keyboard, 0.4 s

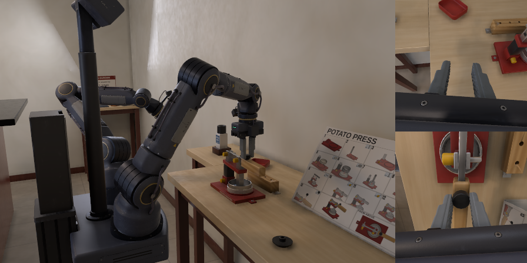R 175 328 1200, 1 100 0, 88 -1 48, 24. L -69 283 1479, 75 64 16, 21 0 -98, 31. Base. Camera 500, 0 20 98, 100 2 0

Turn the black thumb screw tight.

R> f1 z16
